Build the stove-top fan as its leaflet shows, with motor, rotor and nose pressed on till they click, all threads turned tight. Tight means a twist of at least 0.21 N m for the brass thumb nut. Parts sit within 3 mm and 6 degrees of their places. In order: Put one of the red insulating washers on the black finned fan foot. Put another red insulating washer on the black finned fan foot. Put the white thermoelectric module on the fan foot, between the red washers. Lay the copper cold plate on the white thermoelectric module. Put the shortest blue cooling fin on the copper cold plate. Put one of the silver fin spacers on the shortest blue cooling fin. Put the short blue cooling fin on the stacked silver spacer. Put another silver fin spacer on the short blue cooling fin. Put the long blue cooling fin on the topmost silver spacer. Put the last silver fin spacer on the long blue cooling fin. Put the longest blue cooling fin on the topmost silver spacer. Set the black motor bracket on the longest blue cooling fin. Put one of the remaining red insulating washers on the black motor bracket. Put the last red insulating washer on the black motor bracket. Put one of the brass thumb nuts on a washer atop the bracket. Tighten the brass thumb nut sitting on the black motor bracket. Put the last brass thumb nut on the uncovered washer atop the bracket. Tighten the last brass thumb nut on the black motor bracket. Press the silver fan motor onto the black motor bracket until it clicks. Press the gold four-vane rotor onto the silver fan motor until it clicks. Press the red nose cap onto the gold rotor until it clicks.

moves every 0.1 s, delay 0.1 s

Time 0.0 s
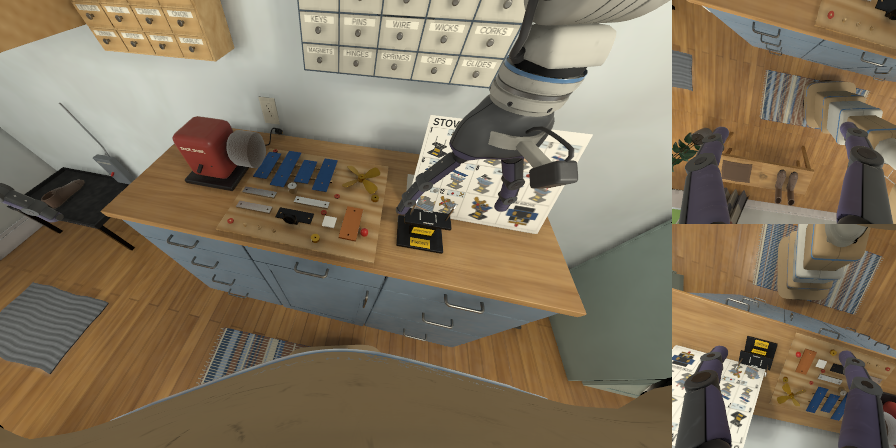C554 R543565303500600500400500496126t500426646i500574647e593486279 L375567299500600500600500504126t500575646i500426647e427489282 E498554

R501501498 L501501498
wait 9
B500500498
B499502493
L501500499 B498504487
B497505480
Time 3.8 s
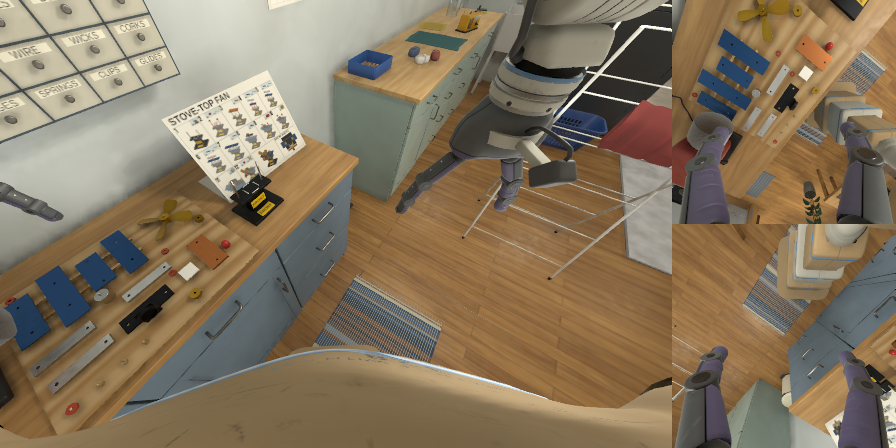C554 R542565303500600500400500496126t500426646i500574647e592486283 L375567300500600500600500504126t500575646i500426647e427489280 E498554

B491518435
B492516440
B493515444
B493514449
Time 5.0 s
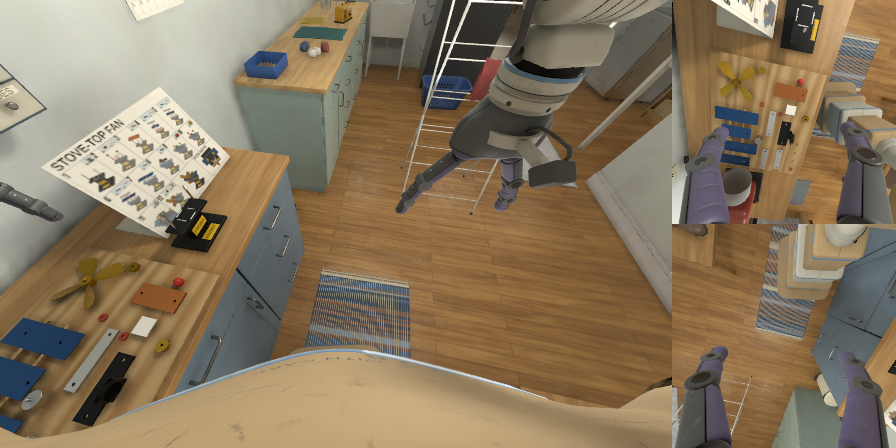C554 R542565303500600500400500496126t500426646i500574647e593486280 L375567299500600500600500504126t500575646i500426647e428489282 E498554

hold
hold
R501504498e500506504 L501503498e500505503
R501510498e501519511 L501509498e500517507
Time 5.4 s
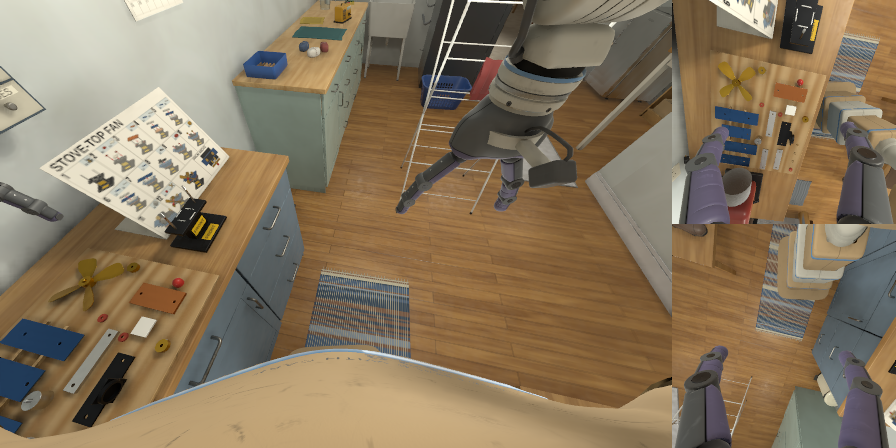C554 R542565303500600500400500496126t500426646i500574647e593486279 L375567299500600500600500504126t500575646i500426647e427489282 E498554

R500517499e501530514 L501517499e499527509
R500524499e501536515 L501524499e499534511
R501529499e501537515 L500529499e499535511
R501526498e500530509 L500526498e498528506
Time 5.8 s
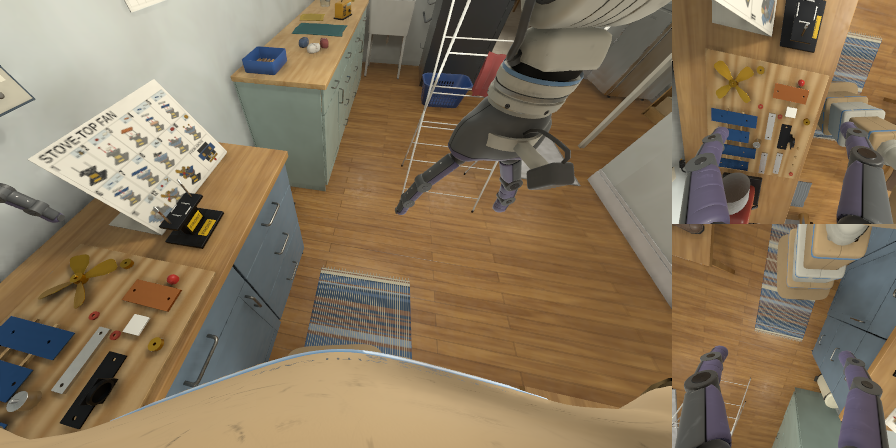C554 R542566303500600500400500496126t500426646i500574647e594491285 L375568299500600500600500504126t500575646i500426647e428493286 E498554

R500522498e499522503 L501521498e499522501
R500522497e498520501 L501521497e499520500
R501520498e498519500 L501520498e499519499
R501520499e499519499 L501520499e499519499
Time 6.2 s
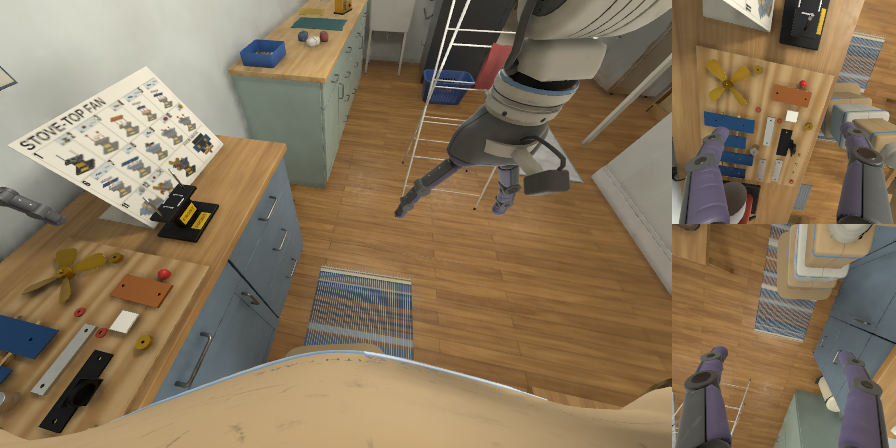C554 R542567302500600500400500496126t500426646i500574647e594494287 L375569299500600500600500504126t500575646i500426647e428495288 E498554

R500522499e499519499 L501521499e499520499
R500519498e499518498 L501519499e499518498
R501512498e499513498 L501512498e499512497
hold
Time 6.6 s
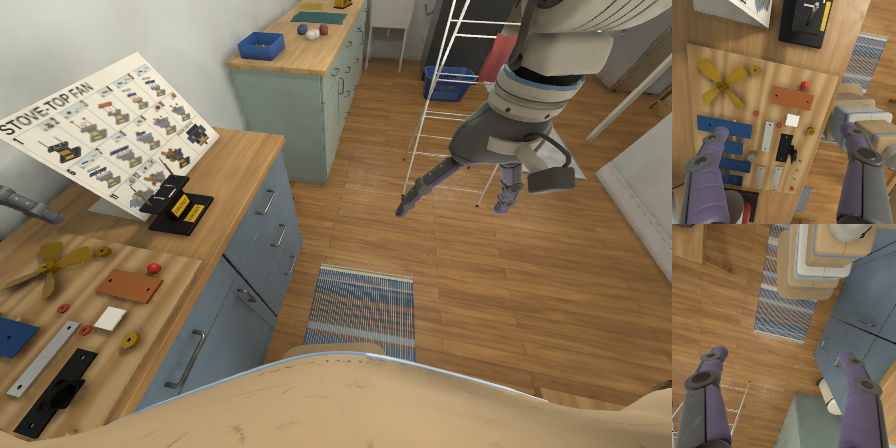C554 R542565302500600500400500496126t500426646i500574647e594493287 L375568299500600500600500504126t500575646i500426647e428495287 E498554

hold
hold
L500501499
L500501499
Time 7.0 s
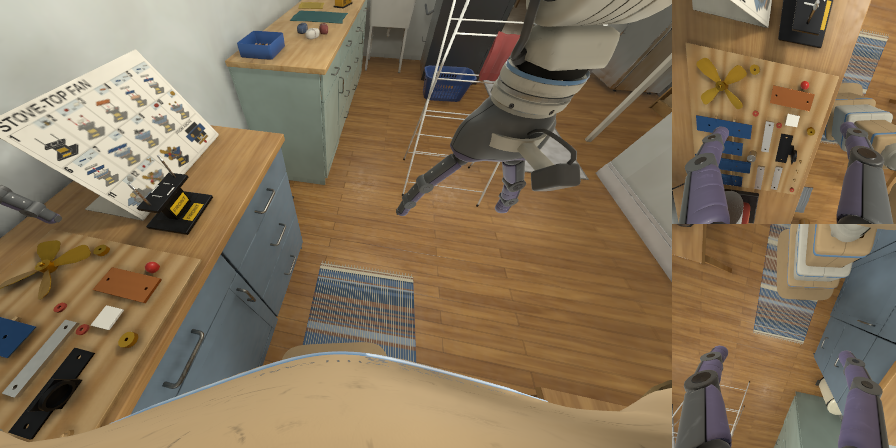C554 R542565302500600500400500496126t500426646i500574647e594494286 L375567299500600500600500504126t500575646i500426647e428495287 E498554

E505499
E522496
E551491
E585485
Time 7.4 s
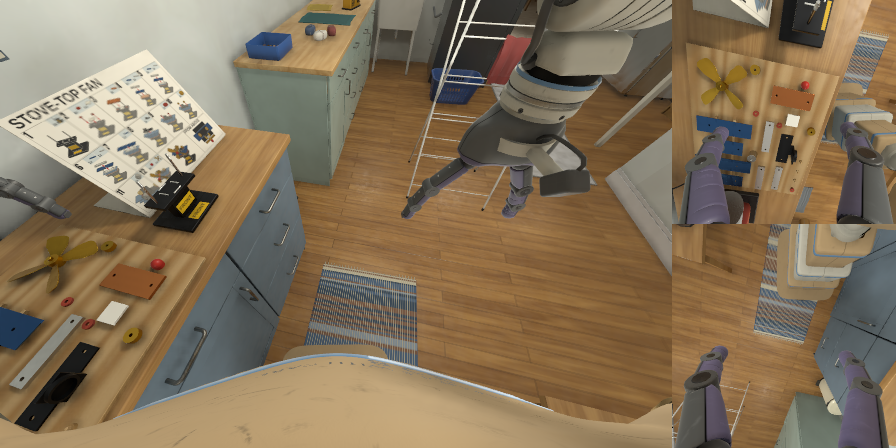C554 R544565301500600500400500498126t500426646i500574647e595494284 L377567302500600500600500502126t500575646i500426647e429495288 E499554

E615480
E637476
E646474
E644474
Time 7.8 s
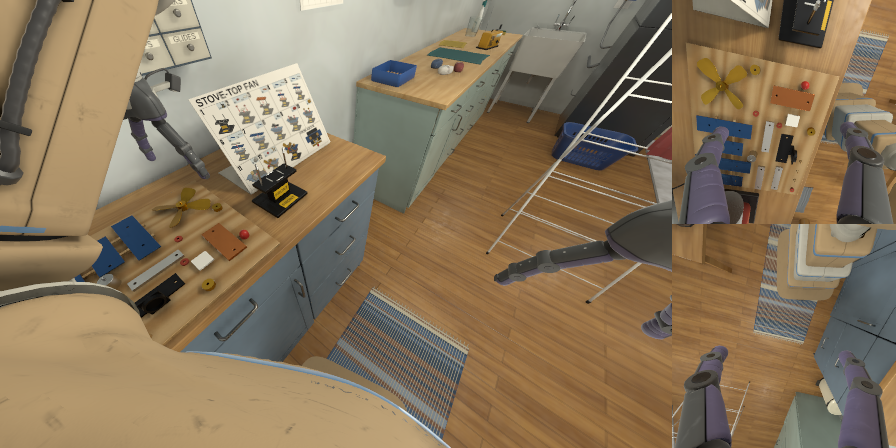C549 R573567269500600500412500548126t500426646i500574647e609496229 L428569352500600500588500452126t500575646i500426647e466497315 E529549

E630477
E604481
E570487
R499501499
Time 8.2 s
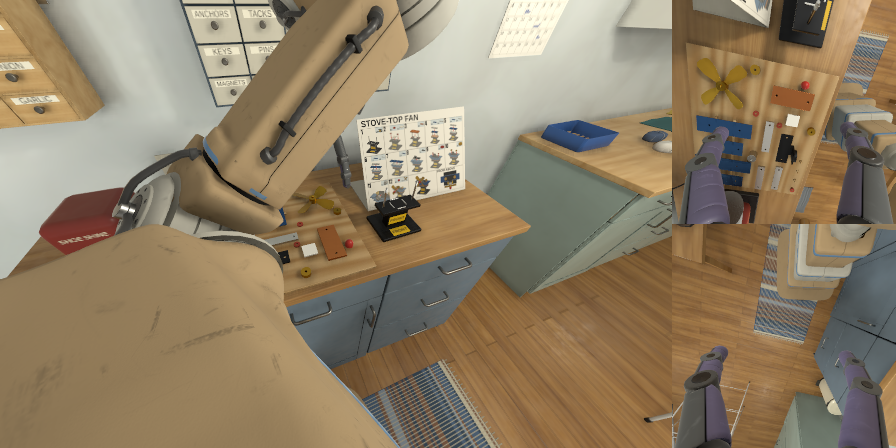C543 R582569224500600500450500586126t500426646i500574647e593498172 L501571371500600500550500414126t500575646i500426647e515499319 E560543

hold
hold
hold
hold
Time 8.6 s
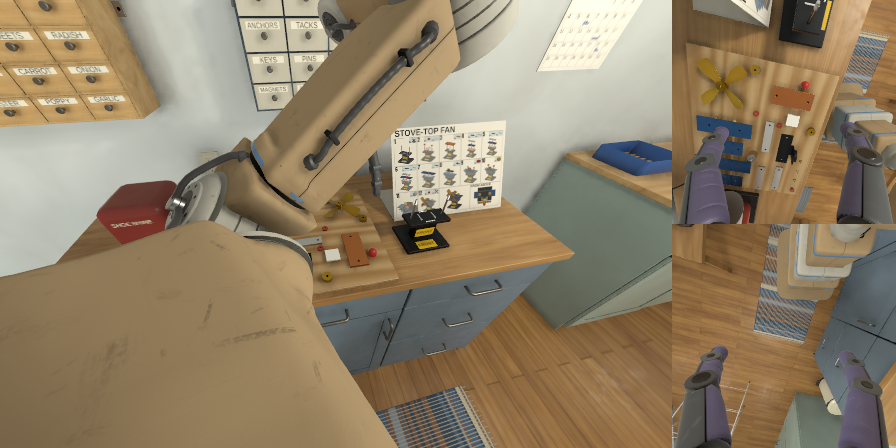C542 R582569217500600500457500590126t500426646i500574647e587498164 L514572370500600500543500410126t500575646i500426647e523499317 E565542

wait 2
L491500501501496500500t500488500i500512500e495495499
L481500505502492500500e490490500
L465503511503490500500t500489500i500511500e482484506
L451508515503490499500t500493499i500510499e476484515
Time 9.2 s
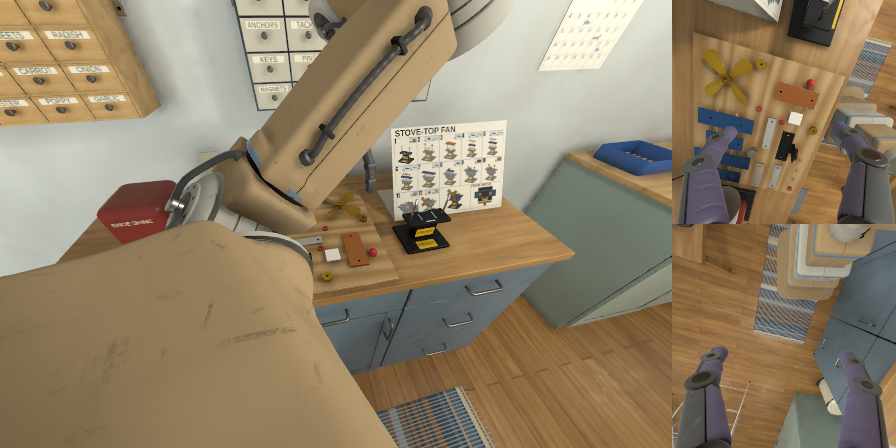C542 R582569217500600500457500590126t500426646i500574647e587498163 L510571371500600501548501412112t500565647i500436647e521497317 E565542

L443512518502491498500t500494500i500511500e475492525
L439514520502492498500t500495500i500511500e474500533
L438516521502491499500t500494500i500512499e471503535
L439516521503491499500t500493500i500512495
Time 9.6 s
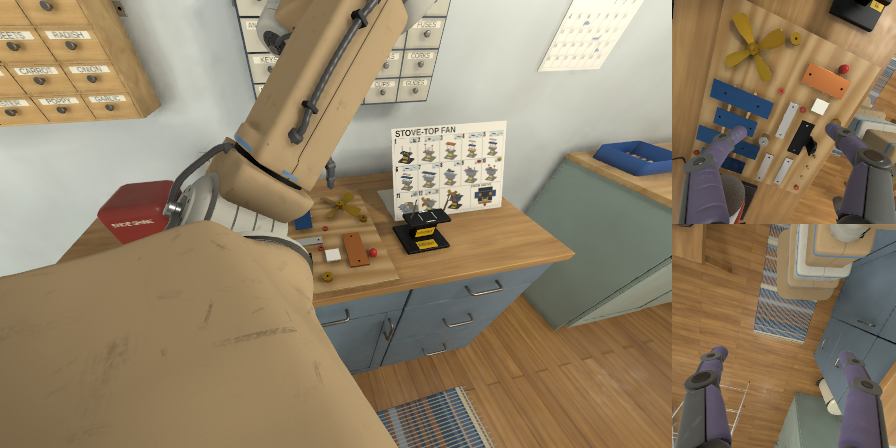C542 R582569217500600500457500590126t500426646i500574647e587498163 L484576380503600504561502421090t500556646i500449647e510493328 E565542

L440517520503490499500t500492500i500512490
L441517519503488499500t500492500i500513486
L441519520503485499500t500492497i500511489
L440521520504483499500t500492493i500511493
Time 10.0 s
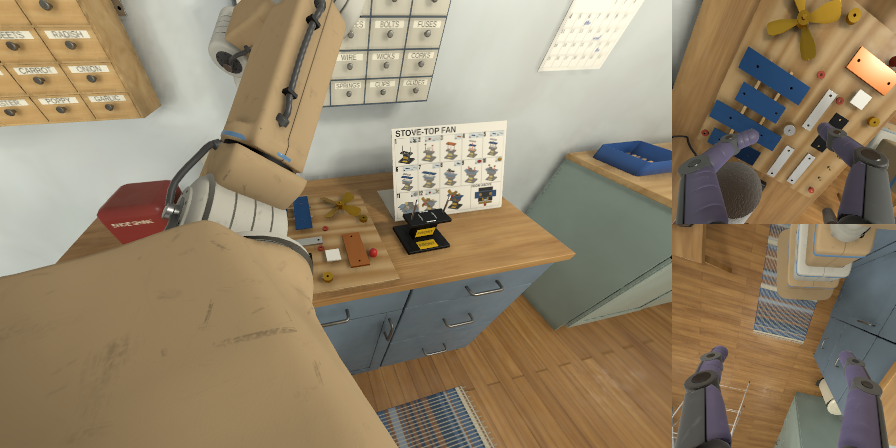C542 R582569217500600500457500590126t500426646i500574647e587498163 L461583388504600507572502430066t500547646i500465637e493496343 E565542

L442522520504482499500t500492490i500509498
L444524520504480499500t500488487i500506499
L444527521505476499500t500490491
L444529521506473499500t500492495
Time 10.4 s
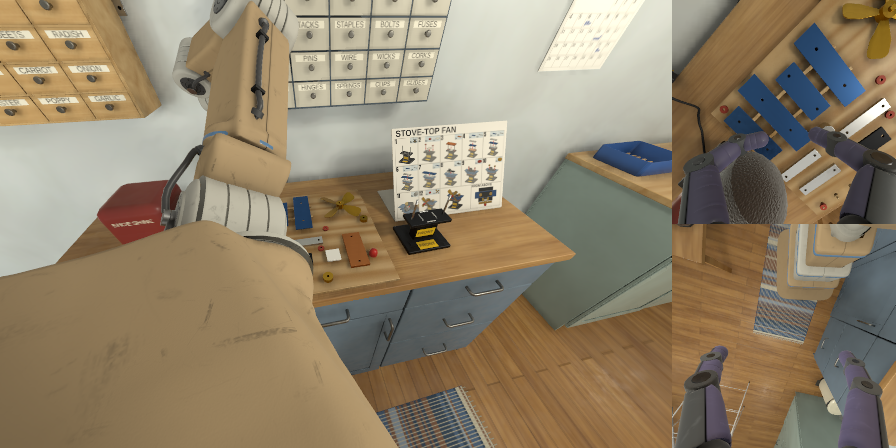C542 R582569217500600500457500590126t500426646i500574647e588498163 L433594399504599513590502456039t500533633i500476631e471504353 E565542

L447531521507470499500t500495498e458530509
L451533521507469499500t500495499e465539510
L456537521507471499500t500505503i500504499e468546509
L465538518506475499500t500498500i500501500e473546505
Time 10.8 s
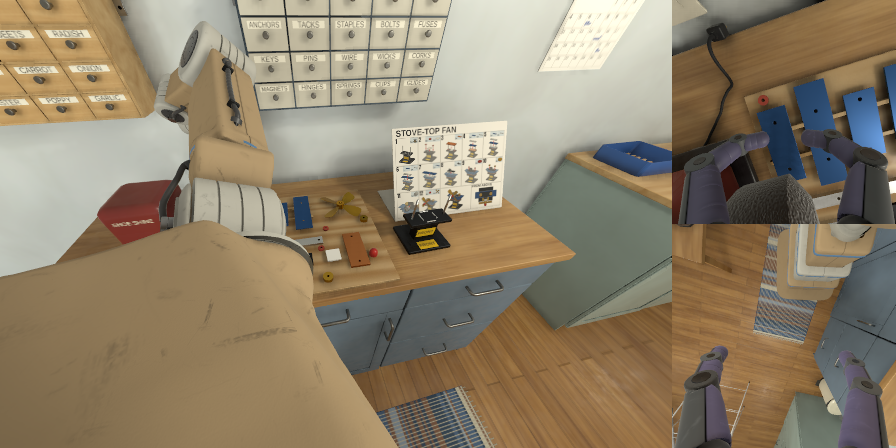C542 R582569217500600500457500590126t500426646i500574647e588498163 L411608409498598521600502499032t500526630i500477630e452518358 E565542

L478532513505483499500t500497499i500499500e482536502
L490521508503491500500e492522501
L496510503
L499503500
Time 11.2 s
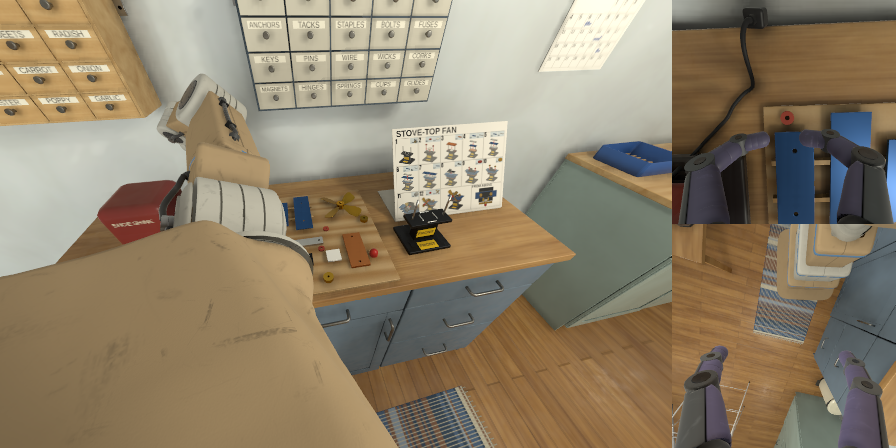C542 R582569217500600500457500590126t500426646i500574647e588498163 L403621414495597524598500521030t500524630i500477630e443534359 E565542

hold
L500500499501500500500
hold
hold
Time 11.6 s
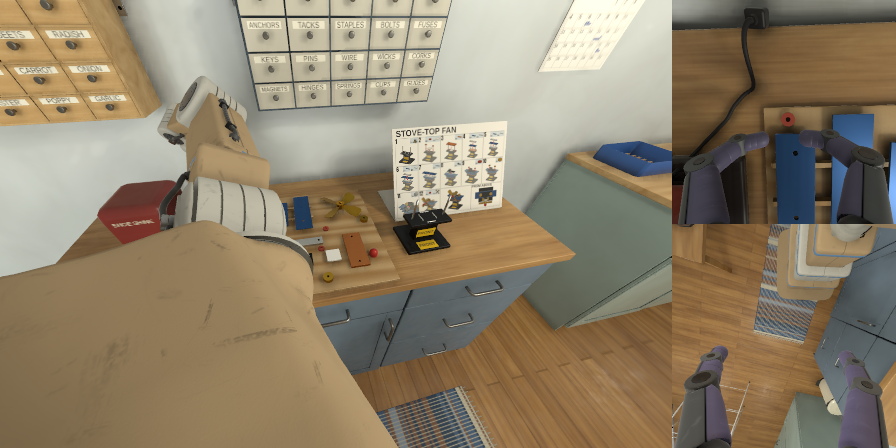C542 R582569217500600500457500590126t500426646i500574647e588498163 L403621414494597525598500521030t500524630i500477630e443535359 E565542

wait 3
L501501498
hold
L500500498
hold
L500501499
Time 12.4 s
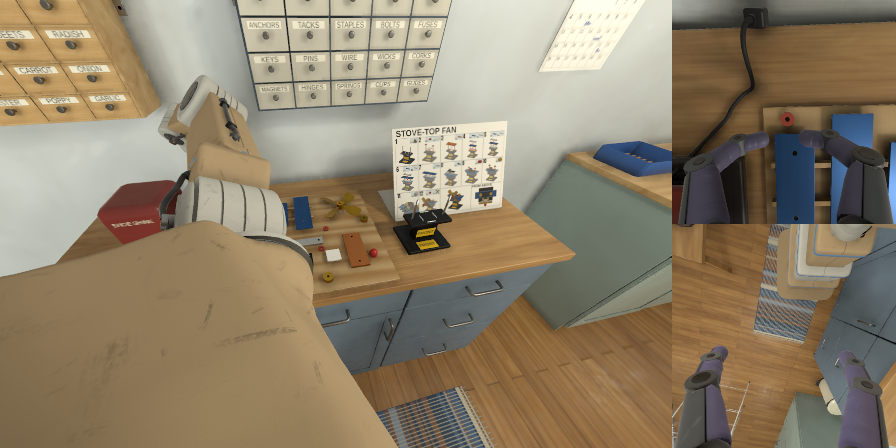C542 R582569217500600500457500590126t500426646i500574647e588498163 L403621414494597525598500521030t500524630i500477630e443535359 E565542

L501508503
L502516507
L502520507
L500519504
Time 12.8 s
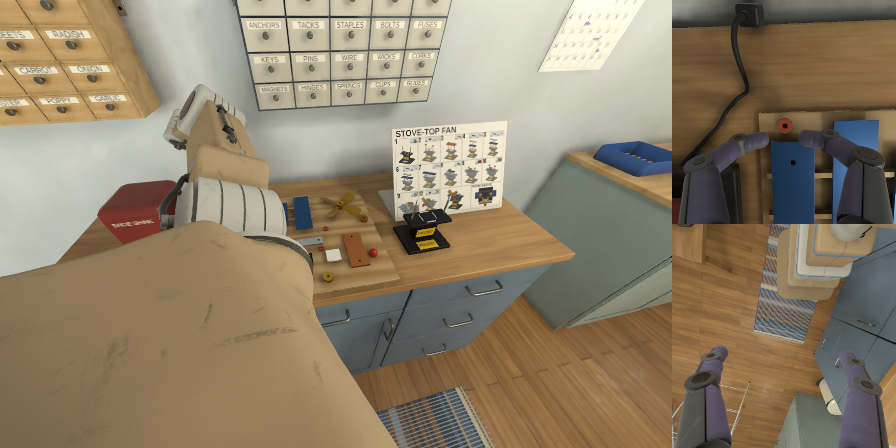C542 R582569217500600500457500590126t500426646i500574647e588498163 L403625416494597525598500521030t500524630i500477630e442538359 E565542

L499515501
L499510499501500500500
L500505499
hold
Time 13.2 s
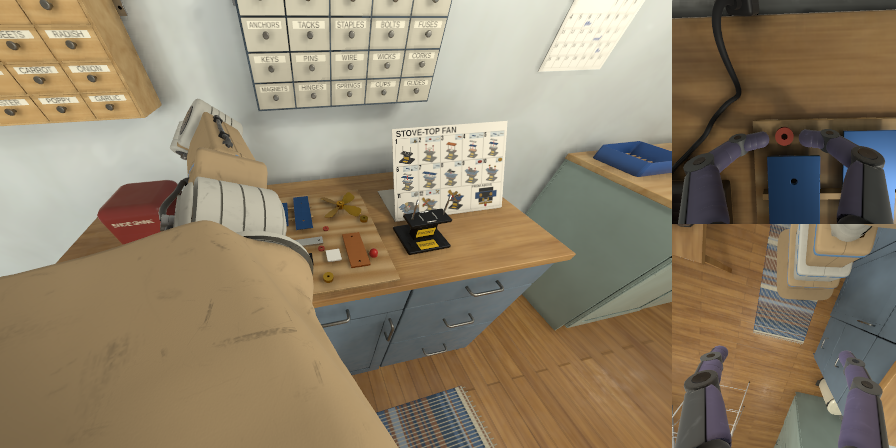C542 R582569217500600500457500590126t500426646i500574647e588498163 L403631417495597525598500521030t500524630i500477630e439543358 E565542

hold
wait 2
L500493497
L500484495500500501500
L501474492501500501500
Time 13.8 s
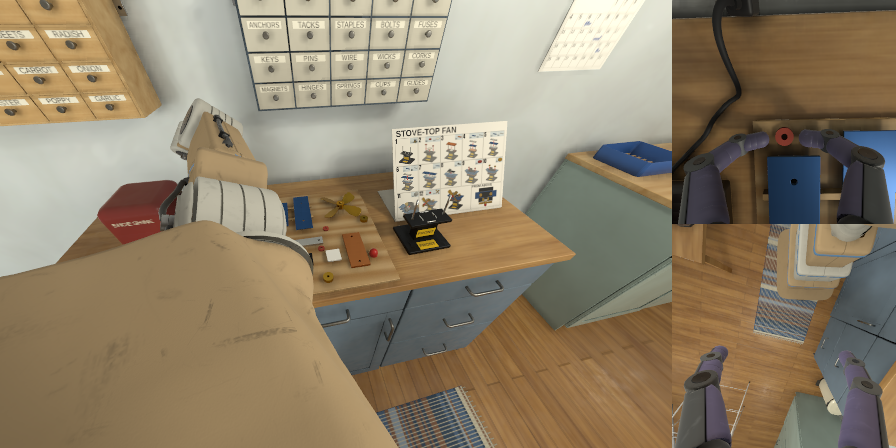C542 R582569217500600500457500590126t500426646i500574647e588498163 L403630417495597526598500521030t500524630i500477630e440543358 E565542

L502469490
L502481492500500499500
L501498496499500499500
L500505499
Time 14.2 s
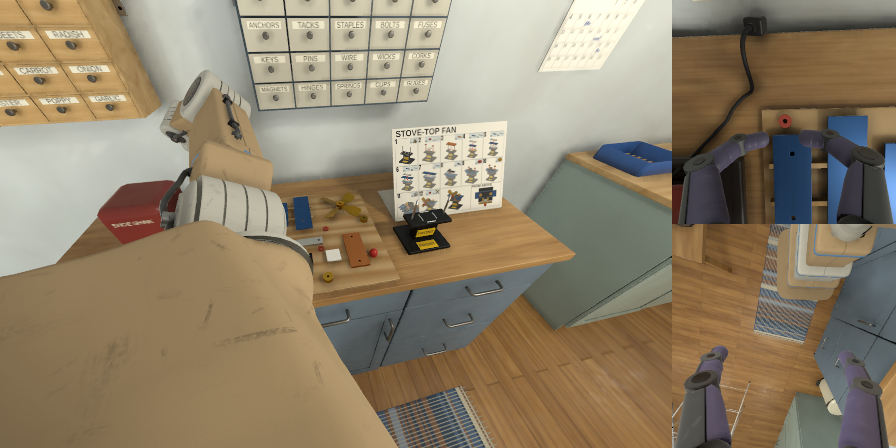C542 R582569217500600500457500591126t500426646i500574647e588498163 L404619415494596527598500521030t500524630i500477630e445533360 E565542

hold
hold
hold
hold
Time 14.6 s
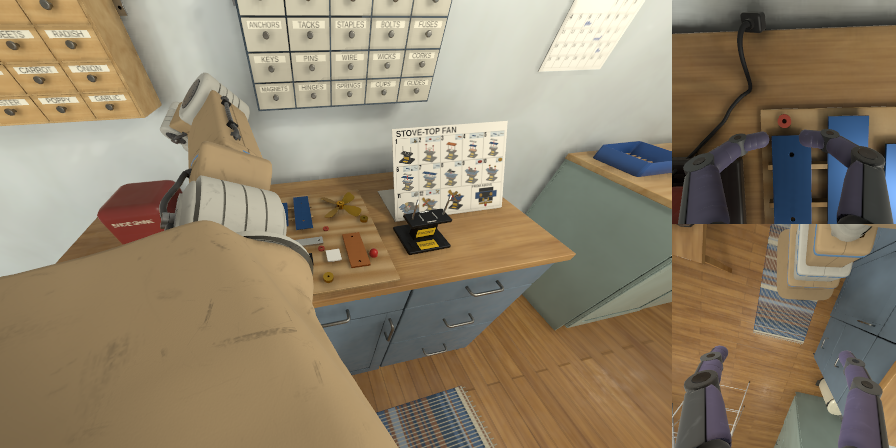C542 R582569217500600500457500590126t500426646i500574647e588498163 L404620415494596526598500521030t500524630i500477630e444534359 E565542

L500500498
hold
hold
L499510502
L499519506499500500500
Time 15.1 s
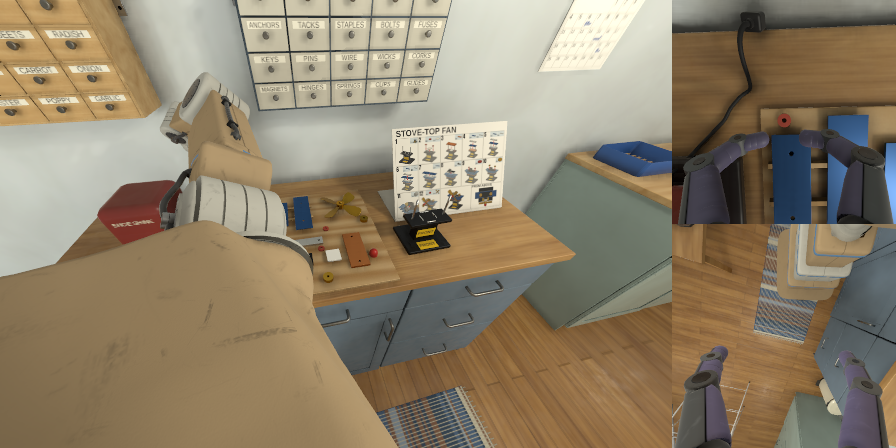C542 R582569217500600500457500590126t500426646i500574647e588498163 L404620415494596526598500521030t500524630i500477630e444534359 E565542

L499522505
L498519503
L499515501
L500510500
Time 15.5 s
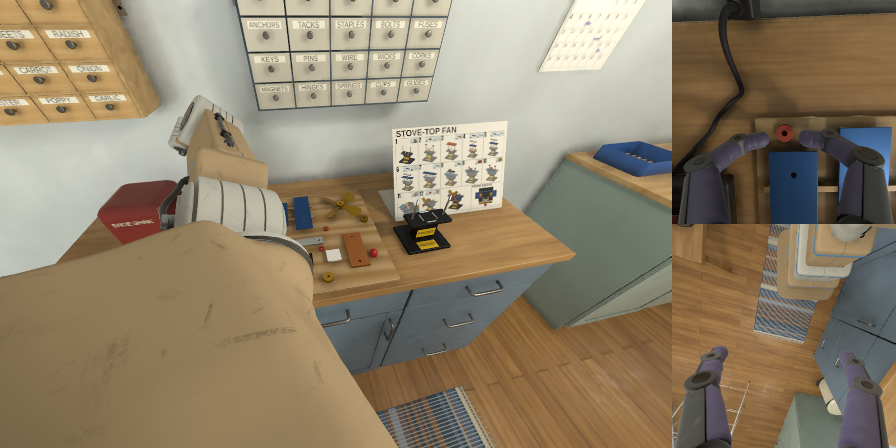C542 R582569217500600500457500590126t500426646i500574647e588498163 L403629417494597524598500521030t500524630i500477630e440542358 E565542

hold
hold
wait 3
Lt500496500i500505500
hold
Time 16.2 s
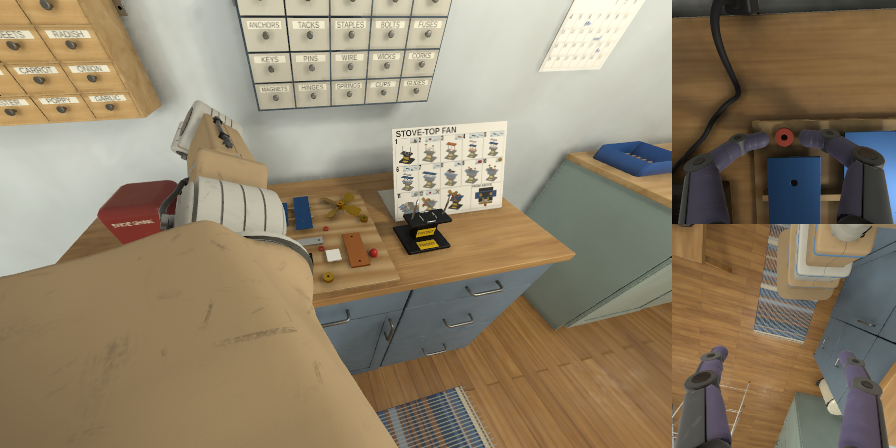C542 R582569217500600500457500590126t500426646i500574647e588498163 L403631417494597525598500521030t500524630i500477630e439544358 E565542

hold
Lt500497500i500505500
Li500504500
Lt500497500i500505500
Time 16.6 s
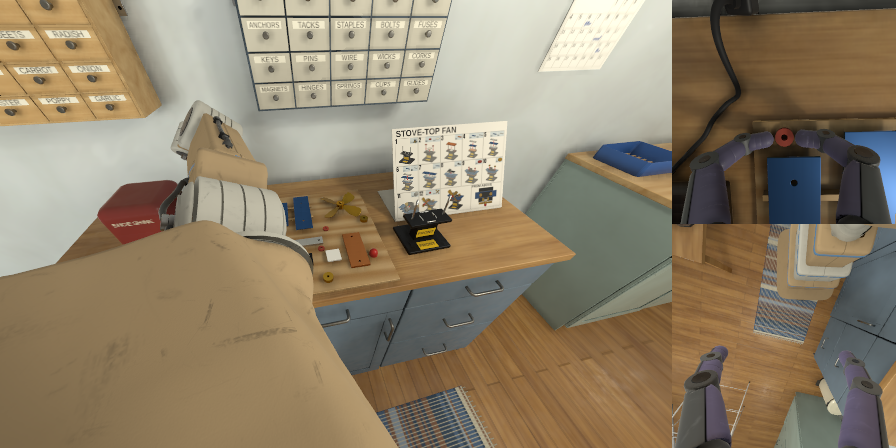C542 R582569217500600500457500590126t500426646i500574647e588498163 L403631417494597525598500521021t500519630i500482630e439544358 E565542

Lt500497500i500505500
Lt500496500i500504500
Lt500501500i500501500
Lt500499499i500504498
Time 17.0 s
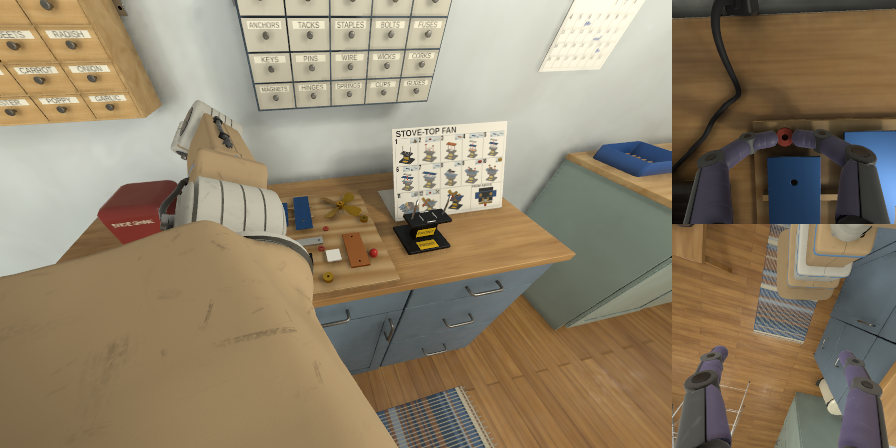C542 R582569217500600500457500590126t500426646i500574647e588498163 L403631417494597525598500521014t500516630i500486631e439544358 E565542

Lt500498498i500505497
Lt500496498i500506497
Li500505498
hold
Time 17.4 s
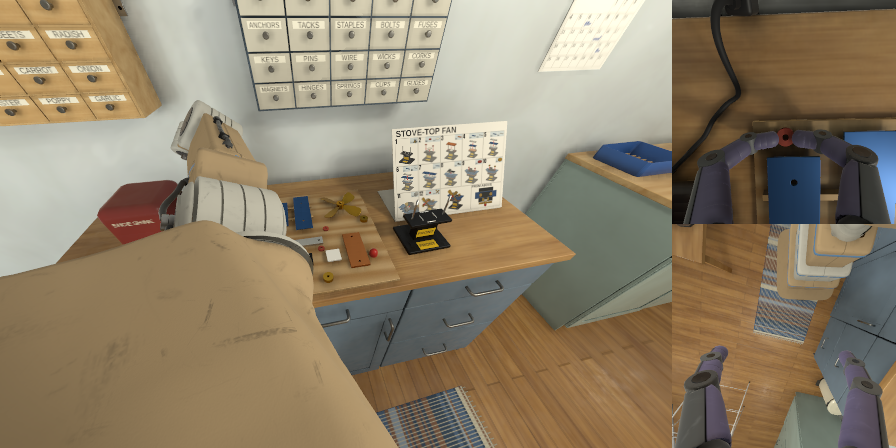C542 R582569217500600500457500590126t500426646i500574647e588498163 L403631417494597525598500521013t500517630i500487630e439544358 E565542

L500500498
L500498498
L500494498
L500490499
L505484498499502500500
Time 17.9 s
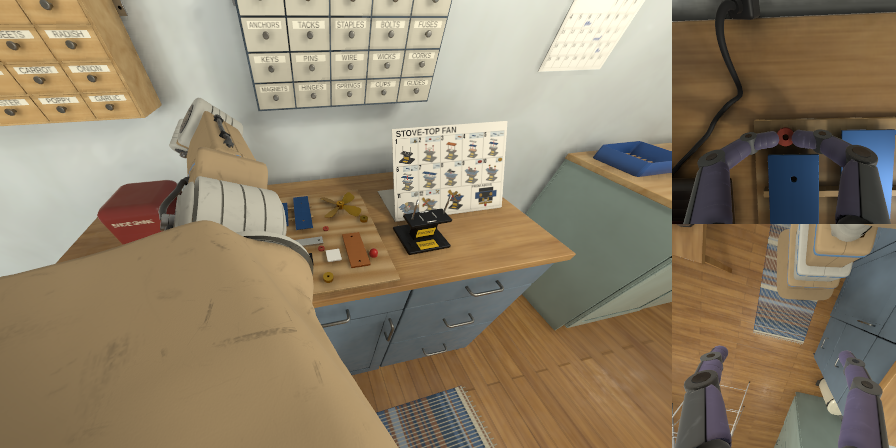C542 R582569217500600500457500590126t500426646i500574647e588498163 L403629417494597525598500521013t500516630i500487630e440543358 E565542

L514477497498505501500
L529473496497508501500
L546473494497510500500
L558476492497511499500
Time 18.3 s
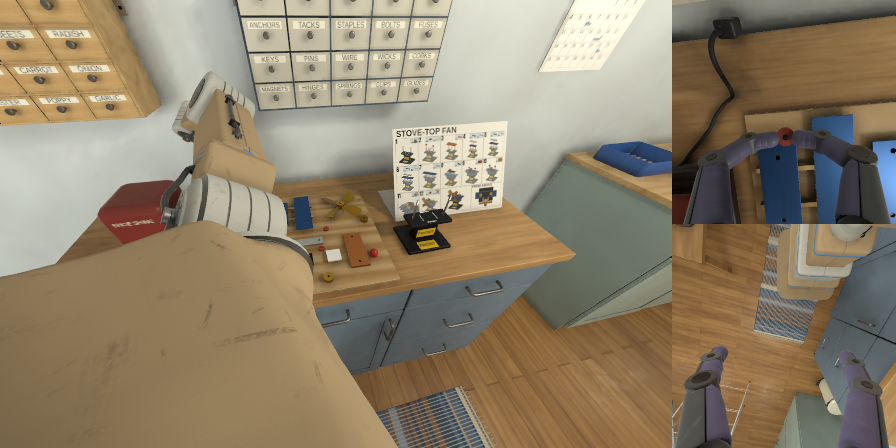C542 R583569217500600500457500590126t500426646i500574647e588498163 L412619417495597523599502513013t500516630i500487630e447534360 E565542

L563479492498511498500
L562483492499510497500
L562485492499509496500
L563485491499509496500
